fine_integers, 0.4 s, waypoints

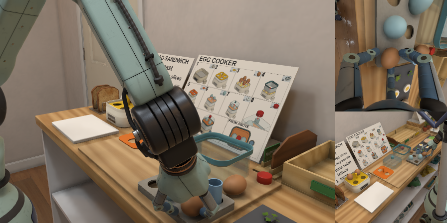R 300 -344 52, 46 27 -85, 85 -41 33, 46, tips 0 -37 146, 25 14 146, -25 14 147. Base. Camera -43 -716 395, 58 76 -30, 80 -60 0
29958,-34440,5240,24602,16894,8520,4632,0,-3688,14629,2474,1367,14643,-2460,1405,14677,0,0,0

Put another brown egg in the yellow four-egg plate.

29980,-34413,5222,24604,16896,8520,2547,0,-2754,14429,1438,865,14246,-1278,721,14264,-1,1,0
